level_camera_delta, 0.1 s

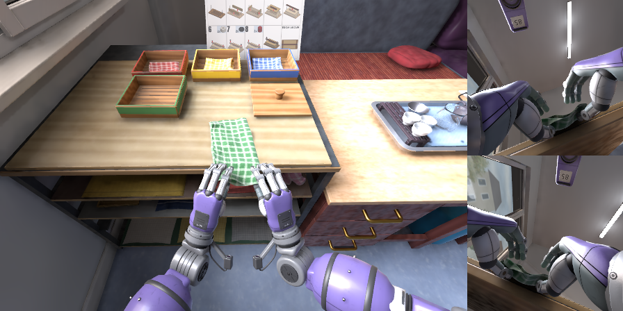R 54 414 283, -38 0 92, 0 -100 0, 28, tips 15 26 124, 21 69 125, 4 69 125, -13 68 122. L -15 416 283, 36 0 93, 0 100 0, 30, tips 15 -24 124, 21 -69 125, 4 -70 125, -13 -69 121. Base. Head 0 50. Camera 436, 0 77 64, 100 0 0

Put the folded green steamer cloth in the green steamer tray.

R500498500497500500502t500498501i500500500m500501500r500501500 L500498501496500500496t500495499i500502500m500503499r500502500 B500500500 E500500
